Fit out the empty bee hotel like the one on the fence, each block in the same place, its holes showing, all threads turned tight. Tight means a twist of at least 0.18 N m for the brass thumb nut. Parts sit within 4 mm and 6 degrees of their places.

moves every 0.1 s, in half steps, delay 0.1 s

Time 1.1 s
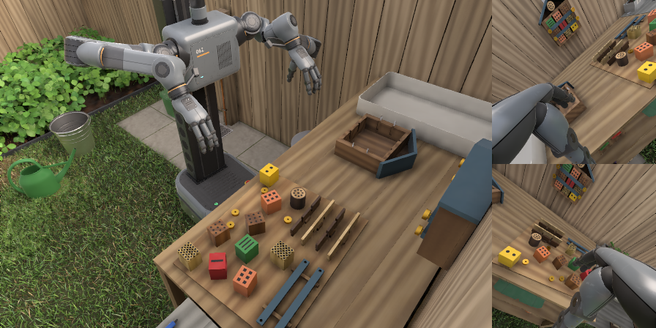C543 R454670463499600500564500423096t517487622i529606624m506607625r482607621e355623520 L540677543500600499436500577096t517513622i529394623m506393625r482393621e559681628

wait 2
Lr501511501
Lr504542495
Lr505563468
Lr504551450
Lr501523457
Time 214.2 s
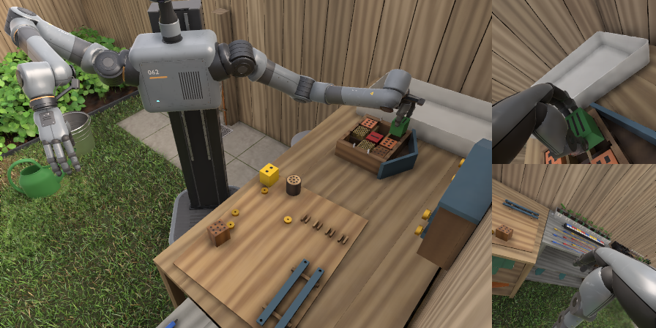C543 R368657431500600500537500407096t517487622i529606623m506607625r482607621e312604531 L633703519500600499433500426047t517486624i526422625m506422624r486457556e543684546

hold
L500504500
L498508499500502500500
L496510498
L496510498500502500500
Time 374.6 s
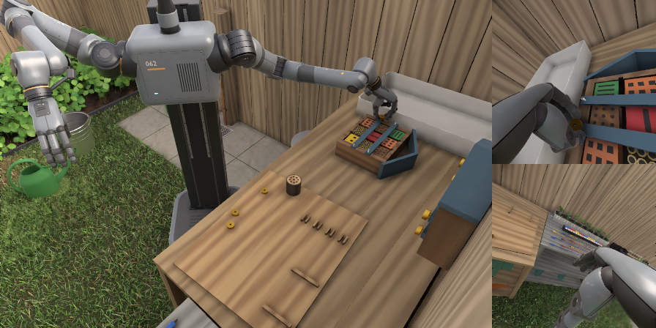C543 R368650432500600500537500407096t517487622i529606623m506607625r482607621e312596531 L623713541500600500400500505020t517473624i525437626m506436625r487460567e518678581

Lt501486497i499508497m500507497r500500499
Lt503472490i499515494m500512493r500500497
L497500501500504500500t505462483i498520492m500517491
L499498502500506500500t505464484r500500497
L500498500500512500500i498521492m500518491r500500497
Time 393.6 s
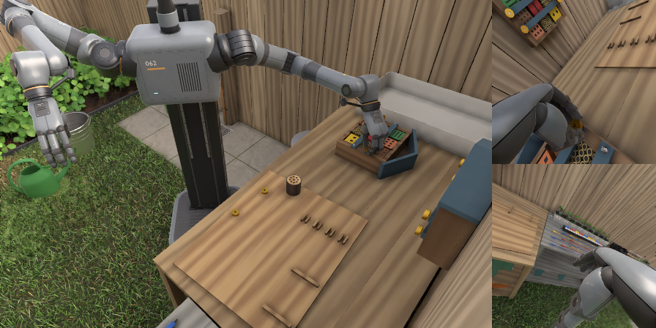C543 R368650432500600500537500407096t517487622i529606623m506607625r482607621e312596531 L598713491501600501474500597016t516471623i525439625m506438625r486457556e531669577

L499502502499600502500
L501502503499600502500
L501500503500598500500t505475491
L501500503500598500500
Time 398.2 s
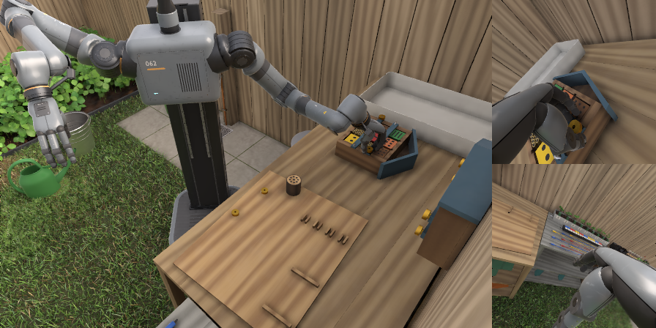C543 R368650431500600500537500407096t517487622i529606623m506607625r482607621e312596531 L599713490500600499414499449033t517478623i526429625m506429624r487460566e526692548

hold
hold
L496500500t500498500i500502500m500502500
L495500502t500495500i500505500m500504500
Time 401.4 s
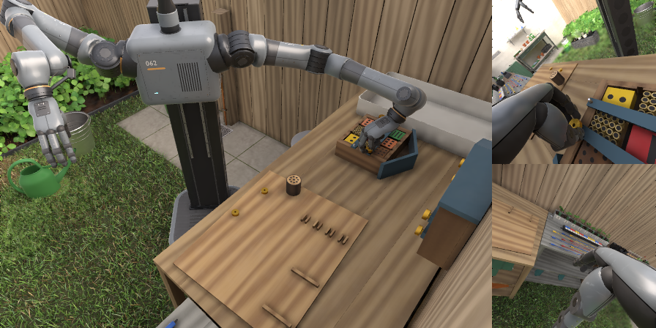C543 R368650432500600500537500407096t517487622i529606623m506607625r482607621e312596531 L598714492500600500596501527015t518469623i525439624m506436624r486457556e554653545

L497496496501488498500t501500500i500499500m500500499
L497496496500474500500t500501500i500499500m500499500
L497498496500440500500t500501500i500498500m500498500
L496502495502408501500t500501499i500498500m500498500
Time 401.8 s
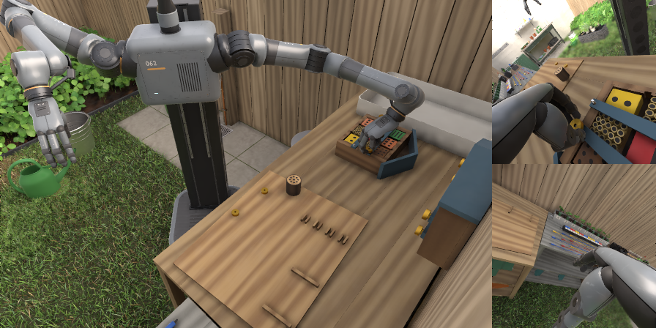C543 R368650431500600500537500407096t517487622i529606623m506607625r482607621e312596531 L598713491500600500587500549021t518473624i525437624m506435624r486457556e552654551

L496502498502392501500t500503499i500496500m500496500r500500501
L496502500502388501500t500504499i501493500m500495500r500501505e449512602
L496502500500388500500t500504500r500503506
L498502499500388500500t499502500r500502507e438522580
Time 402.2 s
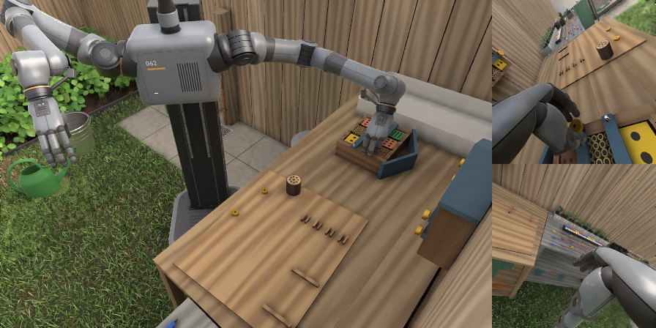C543 R368650432500600500537500407096t517487622i529606623m506607625r482607621e312596531 L598713491500600501524499597031t517478623i526430624m506430624r487459560e542657571

L499502497500392500500m500499500r500501505e430560551
L501500494501394498500r500500504e427588523
L501500494501390498500e436584502
L501500494501390498500
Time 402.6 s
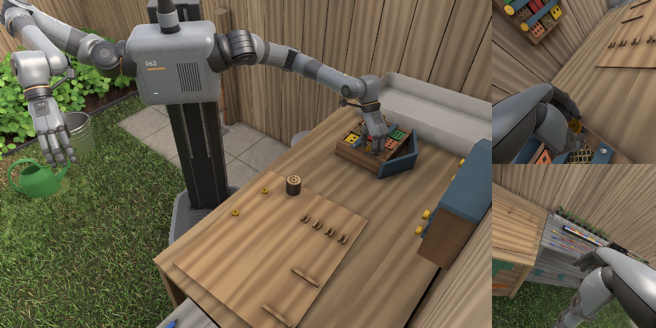C543 R368650432500600500537500407096t517487622i529606623m506607625r482607621e312596531 L598713491499600501447499585033t517478623i526429624m506429624r487460566e528671578

L502500496501388498500r500500501
L504500497501388498500
L504500497501388498500
L504500497503388499500
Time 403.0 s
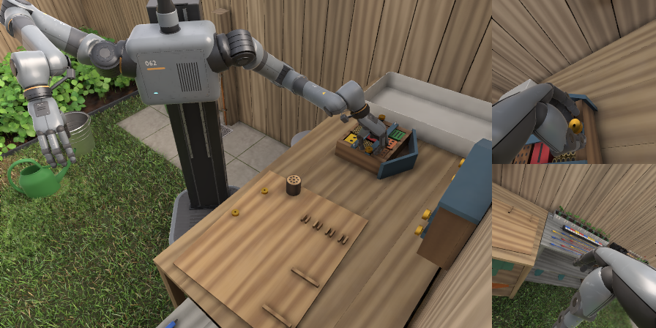C543 R368650432500600500537500407096t517487622i529606623m506607625r482607621e312596531 L599713491499600499402499518033t517478623i526429624m506429624r487460567e523684567

L504500497503388499500
L501498498504392497500
L499498497505428498500
L498498499504472500500
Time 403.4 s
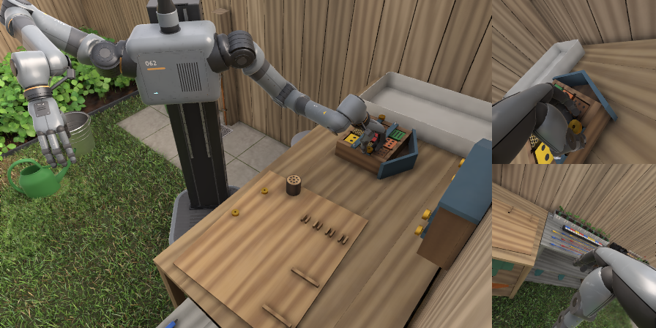C543 R368650431500600500537500407096t517487622i529606623m506607625r482607621e312596531 L599713490500600499414500450033t517478623i526429624m506429624r487460567e526692548

L499498502
hold
Lt500499500i500501500m500502500
L498500499t500496500i500504500m500505500
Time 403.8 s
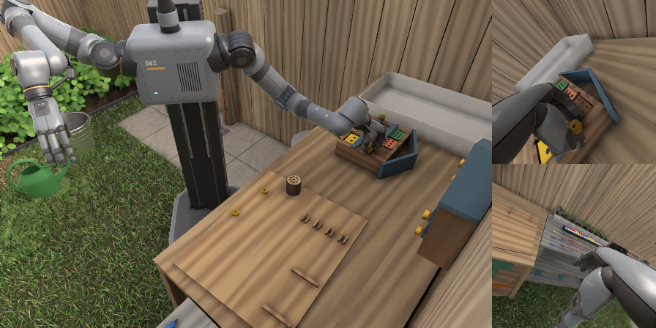C543 R368650432500600500537500407096t517487622i529606623m506607625r482607621e312596531 L599713491500600500415500447033t517478623i526429624m506429624r487460567e526692547

L495500502
Li500504500m500505500
L499500502500502500500t500497500i500504500m500505500
Li500504500m500505500
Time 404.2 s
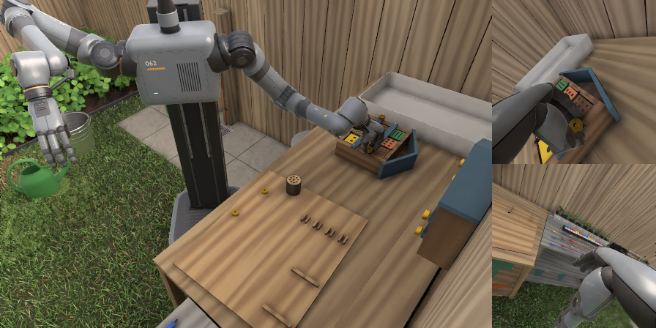C543 R368650432500600500537500407096t517487622i529606623m506607625r482607621e312596531 L598713491500600500415500448023t517474623i525434624m506435625r487460567e526692547

L500500500500502500500t500497501i500504501m500499500
L498500499500510500500t500497500i500504500
L498502499500522500500t500501501i499505500
L498502499500554500500t501493498i500504498m500506498r500500499e494484563
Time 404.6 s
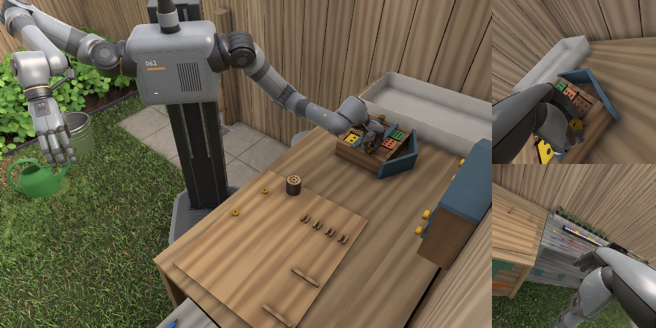C543 R368650431500600500537500407096t517487622i529606623m506607625r482607621e312596531 L598713491500600501411500455020t517472624i525437625m506434625r487460567e525692550

L498502499497590501500t502484495i499508497m500511497r500500497
L496500500497608501500t502477492i499512496m500514495
L496498500497612501500t502477492i499512496r500500497e489450594
L496500500498612499500t501478492r500500497
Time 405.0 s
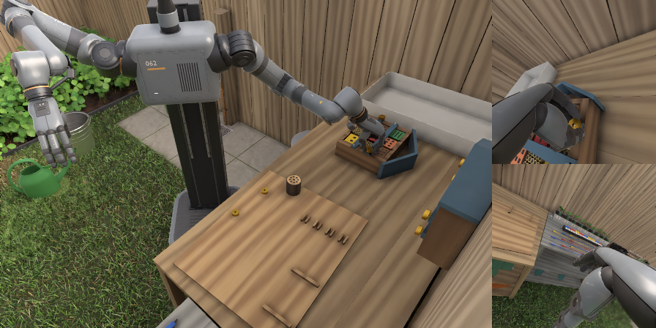C543 R368650432500600500537500407096t517487622i529606623m506607625r482607621e312596531 L598714491499600501404499527015t518469623i525439624m506437624r487460564e523684569

L496500500498612499500r500500497
L496500500497612501500r500500497
L496502503499608502500
L499500502499606502500r500499497
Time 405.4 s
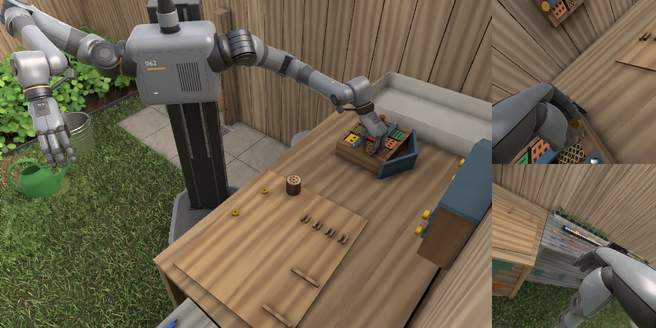C543 R368650432500600500537500407096t517487622i529606623m506607625r482607621e312596531 L598713491500600501454499589015t517469623i525440624m506436624r487460560e529669579

L499500502497606501500
L500498500497610501500
L500498500497610501500i499510496r500499498
L503498499497610501500
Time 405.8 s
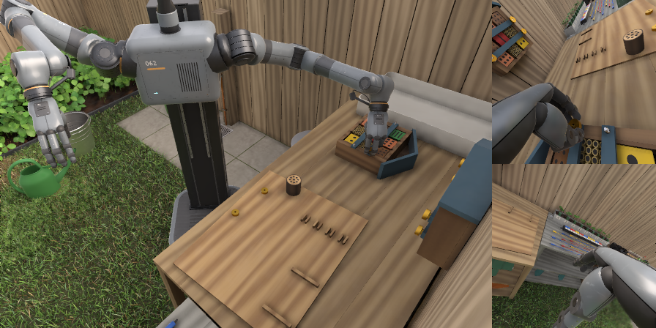C543 R368650432500600500537500407096t517487622i529606623m506607625r482607621e312596531 L598714492501600500531500595015t517470623i525440624m506437624r487458557e541662569

L503496499500612500500
L503496499500612500500
L504496497500612500500e546458400
L504494497500578500500e532458431
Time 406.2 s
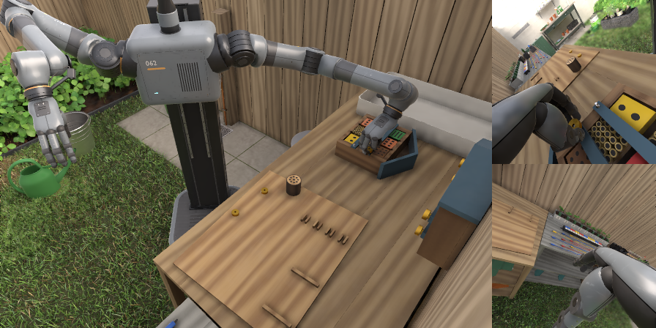C543 R368650432500600500537500407096t517487622i529606623m506607625r482607621e312596531 L598714492500600499591500541015t518470623i525440624m506437624r486458556e552656549

L503494499502534501500
hold
hold
Lt500485496i499507498m500508497
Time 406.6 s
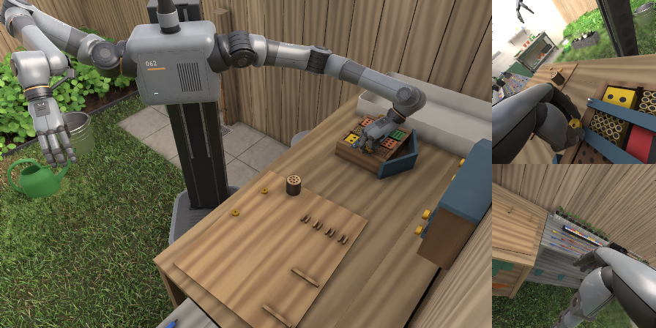C543 R368650432500600500537500407096t517487622i529606623m506607625r482607621e312596531 L598714492499600500596501527015t518470623i525439624m506437625r486458556e553653545

L499494497501496498500t500497499i500502499m500502499
L499494497501488498500t500501500i500499500m500499500
L499496497501474498500t500501500i500499500m500499500
L497498496501440498500t500501500i500498500m500498500
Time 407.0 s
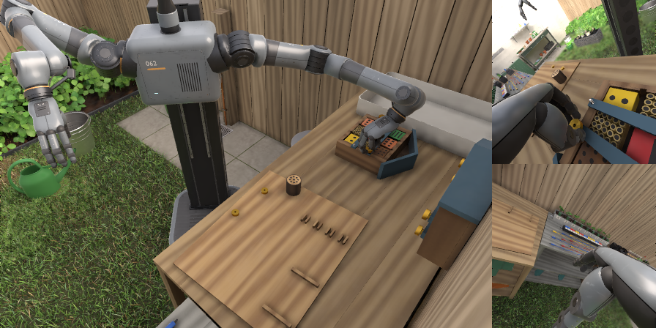C543 R368650432500600500537500407096t517487622i529606623m506607625r482607621e312596531 L598713491500600500593500536019t518472623i525437624m506435625r486458556e553654548

L496502498502408501500t500501500i500498500m500498500
L496502498502392501500t500505500i501492500m500493500r500501502e461514597
L496502498500388500500t500505499r500501505
L496500498500388500500t499505499r500502506
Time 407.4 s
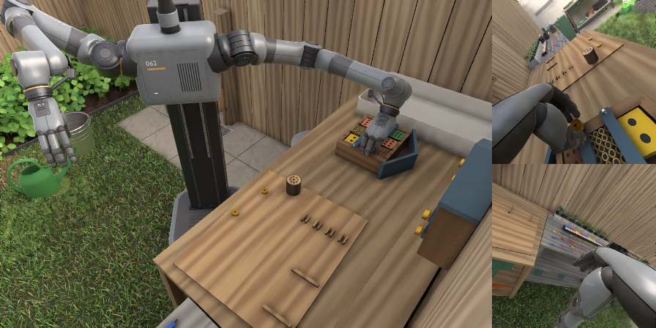C543 R368650432500600500537500407096t517487622i529606623m506607625r482607621e312596531 L598713491500600501544499590031t518477623i526431624m506430625r487459559e545657566

L498502499500388500500t499501500r500501506e439516581
L499502497500390500500r500501505e431556554
L500502496501394498500r500500504e428590521
L501500494501390498500e434588501
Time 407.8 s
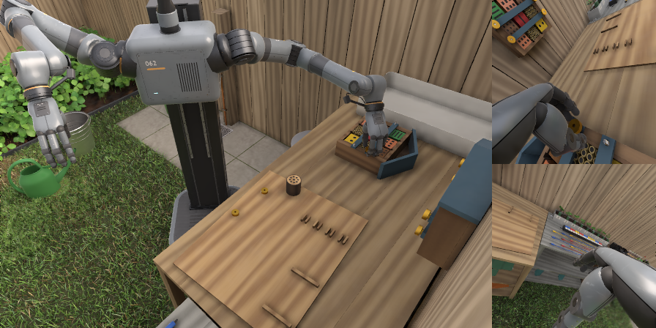C543 R368650432500600500537500407096t517487622i529606623m506607625r482607621e312596531 L598713491499600501465499594034t517479623i526429624m506428625r487460566e531667578

L503500495501388498500
L502500496501388498500
L502500496501388498500
L504500497501388498500
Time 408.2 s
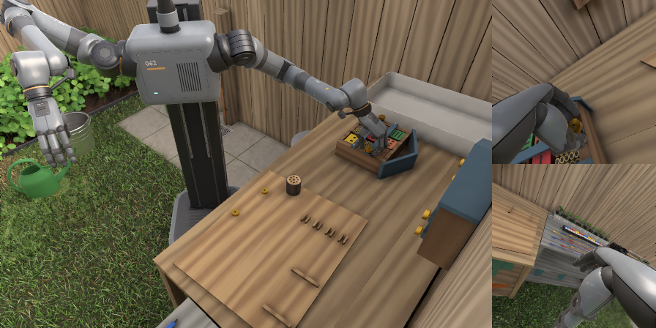C543 R368650432500600500537500407096t517487622i529606623m506607625r482607621e312596531 L598713491499600500407499537034t517479623i526429624m506428625r487460566e523681571

L504500497503388499500
L503500499503386499500
L503498499504392497500
L501498498503430499500
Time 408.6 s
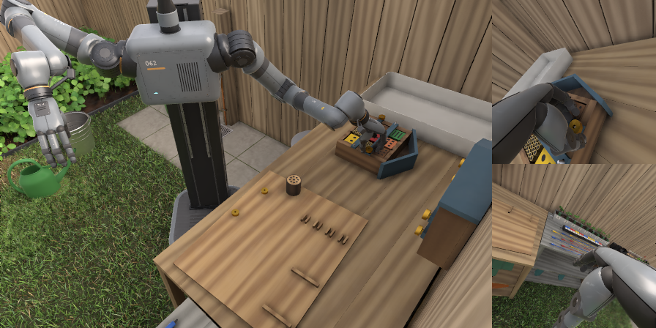C543 R368650432500600500537500407096t517487622i529606623m506607625r482607621e312596531 L599713491500600499409499458034t517479623i526429624m506428625r487460567e525691551

L498498499503472499500
hold
hold
L497500501502502501500t500498500i500501500m500503500
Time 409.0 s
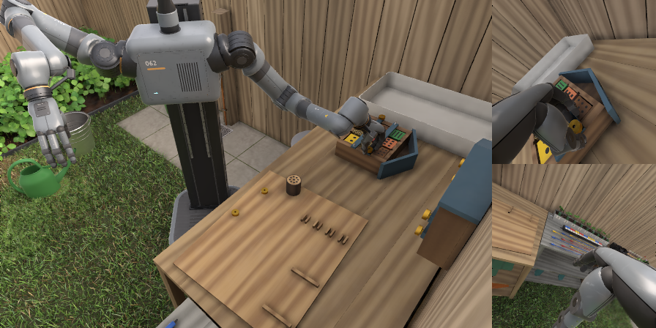C543 R368650432500600500537500407096t517487622i529606623m506607625r482607621e312596531 L599713491500600500415500447034t517479623i526429624m506428625r487460567e526692547

L495502502t500495500i500504500m500506500
hold
Lt500496500i500504500m500506499
L500500500500502500500t500496500i500504500m500506499
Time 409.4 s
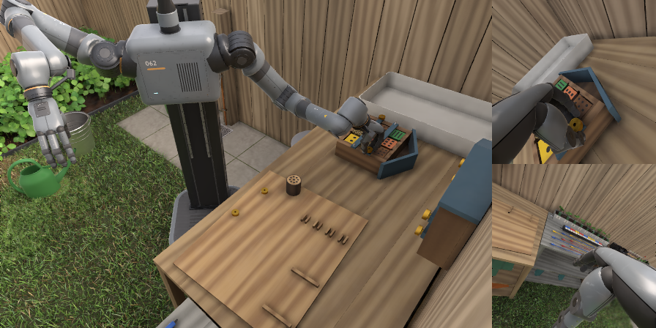C543 R368650432500600500537500407096t517487622i529606623m506607625r482607621e312596531 L598713491500600500415500448024t517474623i525433624m506434625r487460567e525692547

L500500500500504500500i500504500m500501500
L500500500500510500500t500497500i500504500
L498500499500524500500t500501500i500504500
L498500499500560500500t500497499i500501500m500503499e493484564
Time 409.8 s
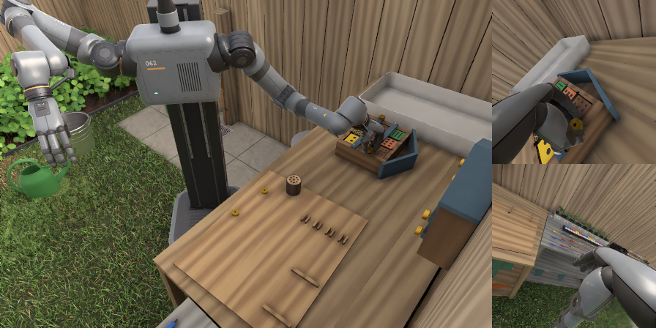C543 R368650431500600500537500407096t517487622i529606623m506607625r482607621e312596531 L598713491500600500410500456020t517472624i525436625m506435625r487460567e525692550

L498502499499594502500t501487496i500505498m500508497r500500498
L496500500497608501500t502481494i499509497m500511496r500500497e487458602
L496500500498610499500t501479494i499510497m500510496
L496500500498612499500t501478492i499511496m500512495r500500497
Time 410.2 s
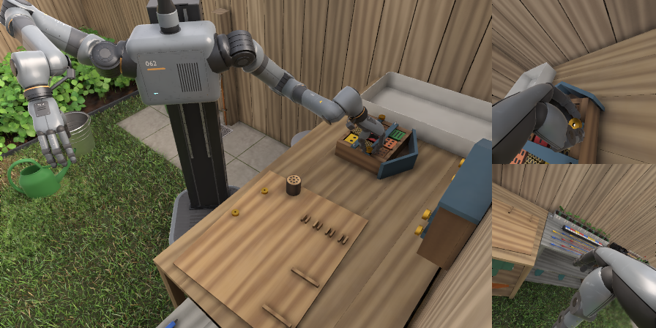C543 R368650432500600500537500407096t517487622i529606623m506607625r482607621e312596531 L598714491500600501404500529016t518469623i525438624m506436624r487460564e523683570

L496500500497612501500t501478492i499511496r500500497
L497500501497610501500t502478492m500513495r500500497
L497502501497608501500r500500497
L499500502497606501500
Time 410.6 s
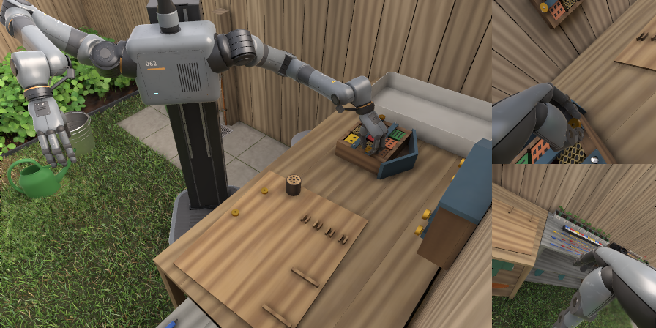C543 R368650432500600500537500407096t517487622i529606623m506607625r482607621e312596531 L598714491500600501455499590015t517469623i525438624m506436624r487460560e529669579

L500500500499606502500r500499497
L499500497497610501500
L501498498497610501500
L501498498497610501500t502477491r500499499
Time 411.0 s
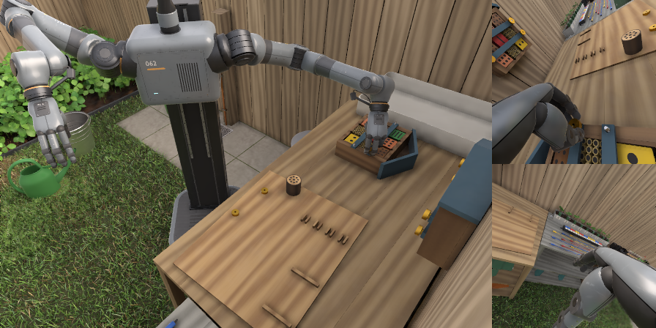C543 R368650432500600500537500407096t517487622i529606623m506607625r482607621e312596531 L598714492501600500523500597015t517469623i525439624m506437624r487459558e538663573

L501498498500612500500
L501496498500612500500
L501496498500608500500e546456404
L501494498500576500500
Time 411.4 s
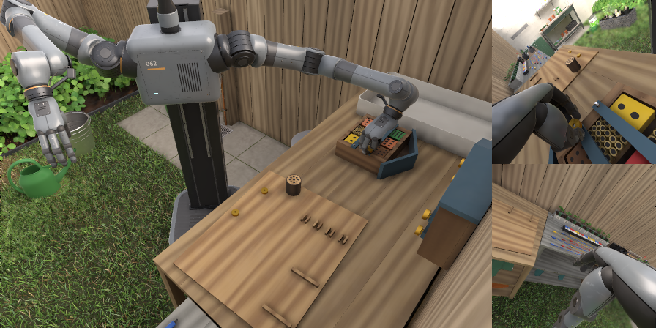C543 R368650432500600500537500407096t517487622i529606623m506607625r482607621e312596531 L598714492500600499592500540015t518470623i525439624m506437624r487458557e552656549

L501494498502530501500e514476469
hold
hold
Lt501480493i499509497m500510495r500499500
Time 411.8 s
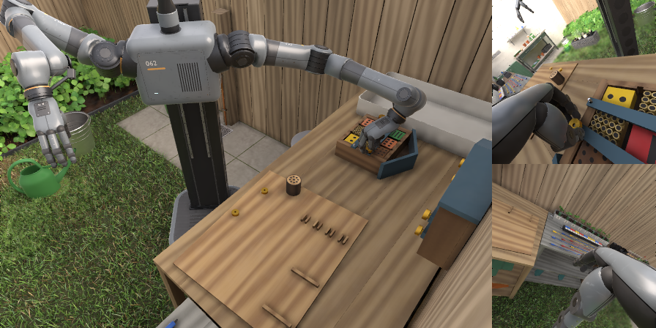C543 R368650432500600500537500407096t517487622i529606623m506607625r482607621e312596531 L598714492499600500596501528015t518469623i525438624m506437625r487458557e554653545

L497494496501498498500t500492498i500504499m500504498
L497494496501488498500t500501500i500499500m500499500r500501500
L497496496500474500500t500501500i500499500r500501500
L496498498500440500500t500501500i500498500m500498500
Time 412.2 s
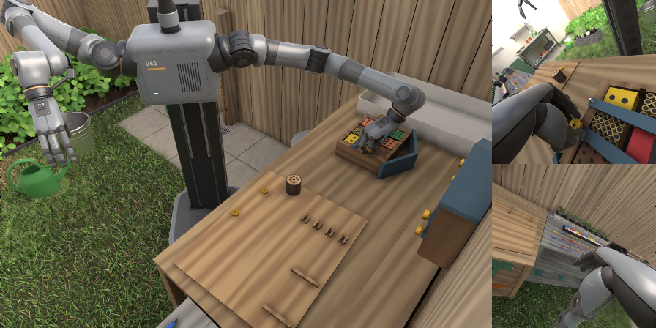C543 R368650432500600500537500407096t517487622i529606623m506607625r482607621e312596531 L598713491500600500593500536020t518472623i525437624m506435625r487458557e553653547

L495502497500408500500t500501500i500498500m500498500
L496502500502392501500t500502499i500496500m500495500
L496502500502388501500t500504500i501494500m500494500r500501505
L496502498500388500500t500504500e445504596
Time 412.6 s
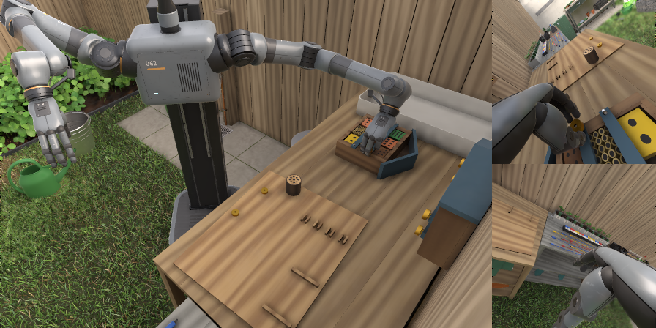C543 R368650432500600500537500407096t517487622i529606623m506607625r482607621e312596531 L598714491500600501544499590028t518476623i525433624m506431625r487459558e545657566

L496502498500388500500t499503500i500496500r500501505e441512582
L498502499500390500500t499501500r500501505e433550555
L501502498501392498500r500500505e435564534
L503502495501394498500
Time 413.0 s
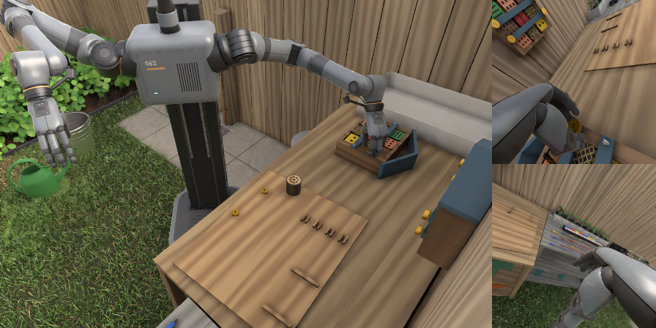C543 R368650432500600500537500407096t517487622i529606623m506607625r482607621e312596531 L598713491499600501464499593034t517479623i526429624m506428625r487460565e532665579

L501500494501394498500t500499500e460560495
L500500496499392497500
L502500496501388498500
L504500497501386498500
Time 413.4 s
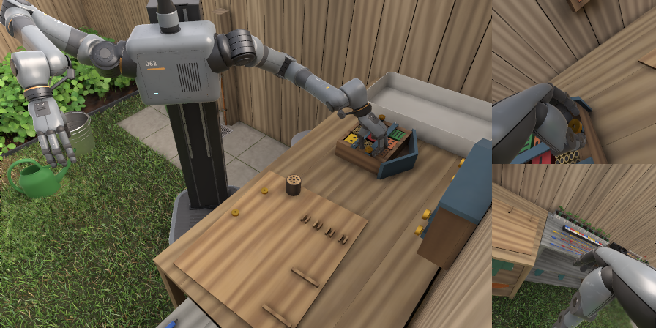C543 R368650432500600500537500407096t517487622i529606623m506607625r482607621e312596531 L598713491499600500408499540033t517478623i526429624m506428625r487459567e525678574

L503500499503388499500
L503500499503386499500e525536409
L503500499503390499500
L502498501504424497500
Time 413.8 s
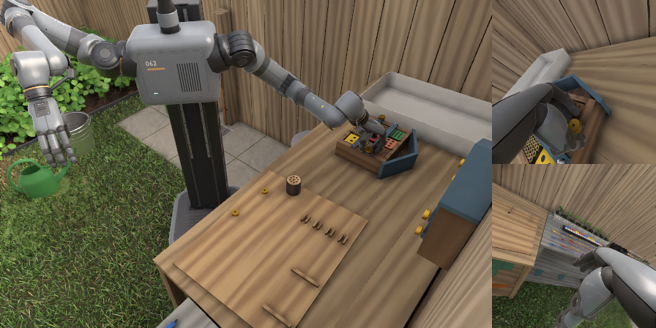C543 R368650432500600500537500407096t517487622i529606623m506607625r482607621e312596531 L599714491500600499408499460033t517478623i526429624m506428625r487459567e529687555

L498498499503468499500
hold
hold
L498500504t500499500m500502499
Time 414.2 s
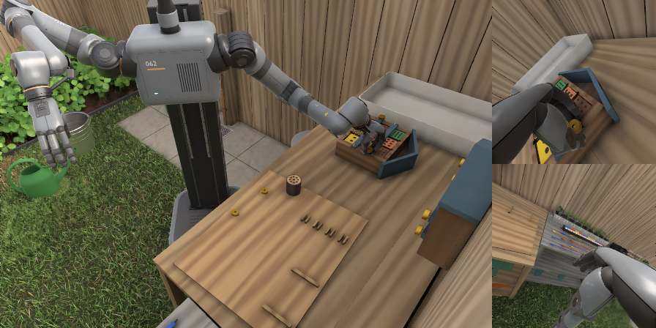C543 R368650432500600500537500407096t517487622i529606623m506607625r482607621e312596531 L599713491500600499415500447033t517478623i526429624m506428625r487459567e529688551

L496500503t500496500i500504500m500506499
Lm500505500
L497500501502502501500t500496500i500504500m500504500
Lt500497500i500504500m500504500
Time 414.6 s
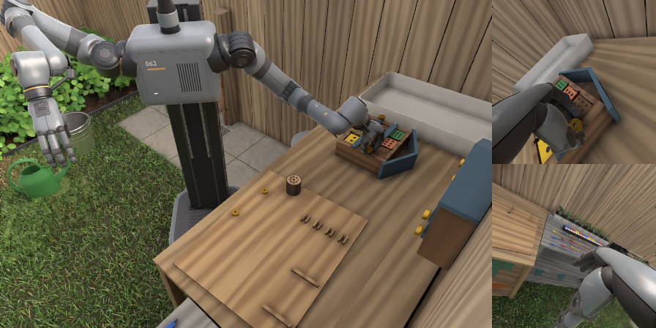C543 R368650432500600500537500407096t517487622i529606623m506607625r482607621e312596531 L598713491500600500415500448025t517474623i525432624m506434624r487459567e529689551

L500500500500502500500t500497500i500504500m500505500
L500500500500510500500t500497500i500504500m500499500
L498500499500526500500t500497500i500504500m500499500
L498502499500560500500t500501500i500499500m500501500e493476564
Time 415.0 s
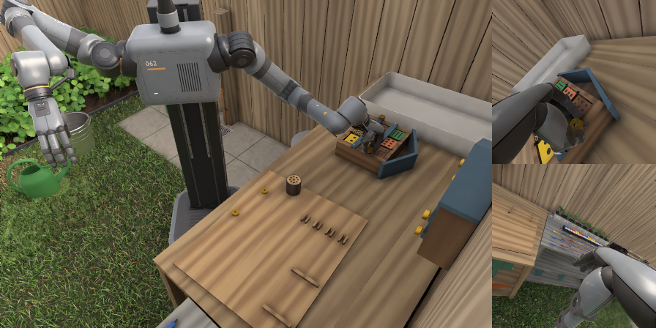C543 R368650431500600500537500407096t517487622i529606623m506607625r482607621e312596531 L598713491500600501410500456020t517471623i525436625m506434625r487459567e529688554

L498502499498592499500t501492498i500503499m500507498r500500499
L497500501497608501500t501483495i499508498m500511496r500500497
L496500500497612501500t502475491i499512496m500513494e489442589
L496502500498610499500t501477492r500500497
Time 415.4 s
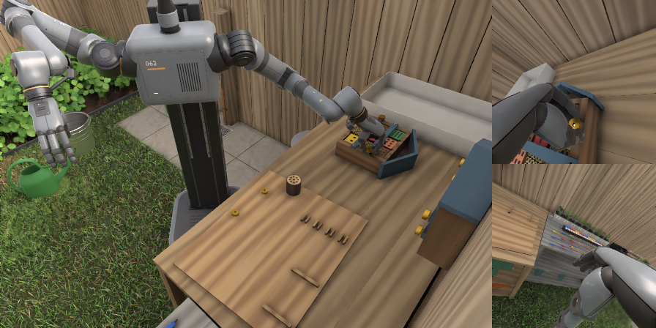C543 R368650432500600500537500407096t517487622i529606623m506607625r482607621e312596531 L598714491500600501404499529016t518469623i525437624m506436624r487459564e526678573

L497502501497612501500t502477492i499512496m500514495r500500497
L497500501497610501500r500500497
L497502501497604501500r500500497
L499502502499600502500m500514494r500500497
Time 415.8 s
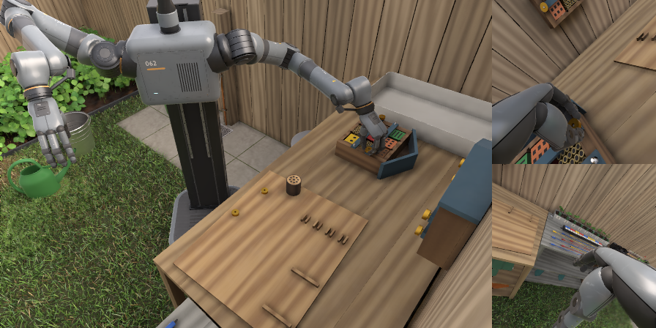C543 R368650432500600500537500407096t517487622i529606623m506607625r482607621e312596531 L598714491500600501446499584015t517469623i525439624m506436625r487459561e529666581

L499500502499600502500
L500500500497604501500i499509497r500499498
L500498500497608501500
L503498499497612501500
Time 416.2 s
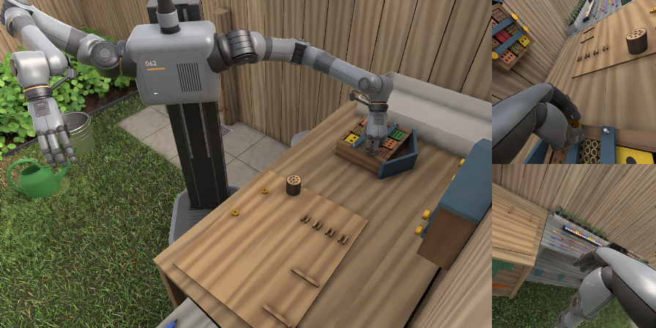C543 R368650432500600500537500407096t517487622i529606623m506607625r482607621e312596531 L598714492500600501529499596015t517470623i525439624m506437624r487458558e542659571

L503498499497612501500t502476491m500513495r500499499
L503496499498612499500
L504496497500612500500e541470395
L504496497500582500500
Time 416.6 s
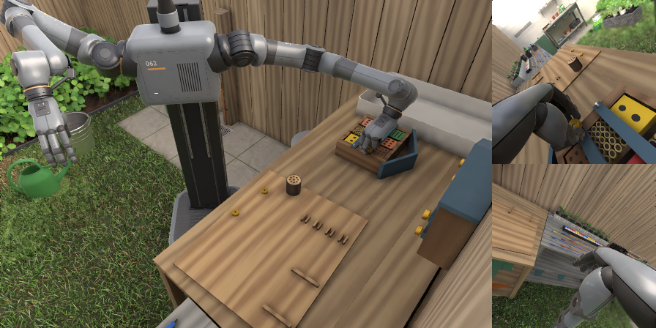C543 R368650432500600500537500407096t517487622i529606623m506607625r482607621e312596531 L598714492500600499585501552015t518470623i525439624m506437625r486457557e550657555

L501494498501538498500e512480468
hold
L499496497t500477491i499511496r500500499
Lt500478492i499510497
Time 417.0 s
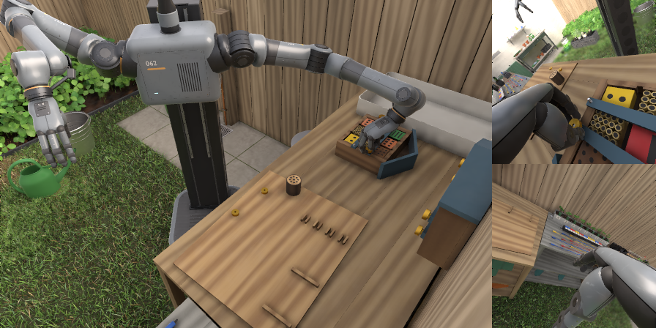C543 R368650432500600500537500407096t517487622i529606623m506607625r482607621e312596531 L598714492500600499596500527015t518469623i525438624m506437625r486457557e554652546

Lt500489497i500505499m500506498
L499494497500498500500t501500500i500499500m500501500r500500501
L499494497500492500500t500501500m500499500r500500501
L499496497501482498500t500501500i500499500m500498500
